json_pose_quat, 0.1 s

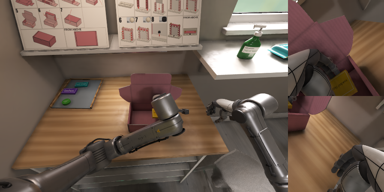R 545 -353 821, 0 0 -100, 94 35 0, 36, tips 14 25 134, 25 77 135, 7 77 135, -11 77 132. L 547 -68 849, 8 2 -100, -100 -4 -8, 50, tips 13 -14 134, 25 -80 136, 7 -81 136, -11 -81 131. Base. Head 2 45. Camera 136 -1 1373, 71 3 -71, 4 -100 0
{"right": {"position": [0.545, -0.353, 0.821], "rotation": [0.000, -0.571, -0.821, -0.001], "gripper": 0.036, "thumb": [0.014, 0.025, 0.134], "index": [0.025, 0.077, 0.135], "middle": [0.007, 0.077, 0.135], "ring": [-0.011, 0.077, 0.132]}, "left": {"position": [0.547, -0.068, 0.849], "rotation": [0.035, -0.720, 0.693, -0.024], "gripper": 0.050, "thumb": [0.013, -0.014, 0.134], "index": [0.025, -0.080, 0.136], "middle": [0.007, -0.081, 0.136], "ring": [-0.011, -0.081, 0.131]}, "base": [0.000, 0.000, 0.000], "head": [0.039, 0.780]}

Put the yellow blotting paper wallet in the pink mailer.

{"right": {"position": [0.546, -0.351, 0.821], "rotation": [0.000, -0.570, -0.821, 0.000], "index": [0.025, 0.078, 0.135], "ring": [-0.011, 0.077, 0.131]}, "left": {"position": [0.551, -0.070, 0.801], "rotation": [0.003, -0.721, 0.693, -0.005], "gripper": 0.035, "thumb": [0.012, -0.028, 0.132], "index": [0.025, -0.075, 0.135], "middle": [0.007, -0.076, 0.134], "ring": [-0.011, -0.080, 0.131]}}
